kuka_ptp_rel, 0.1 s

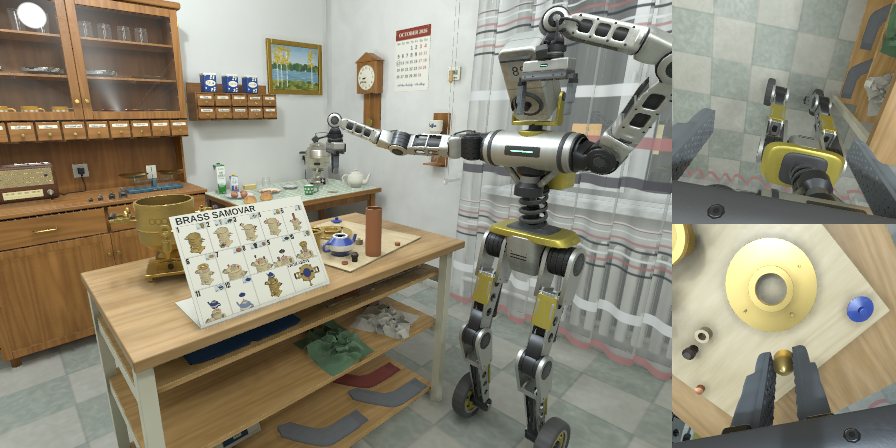R joints 83 73 -47 41 60 -111 -20, 353 -687 288, 0 0 -100, -32 -95 0, 16. L joints 158 33 -112 94 146 -107 58, 307 148 528, 0 0 -100, 0 -100 0, 110. Torso joints 467. Base. Camera 1386 673 524, -58 -77 -27, -79 61 -1

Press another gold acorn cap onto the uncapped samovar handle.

R: PTP_REL {A1 0.11, A2 -0.16, A3 -0.05, A4 -0.21, A5 -0.14, A6 0.03, A7 -0.06}
R: GRIP(0.0)
L: PTP_REL {A1 -0.10, A2 -0.04, A3 -0.04, A4 -0.10, A5 -0.06, A6 0.00, A7 -0.09}
SET_base({forward 30.0, left 0.0, turn_left 0.13})
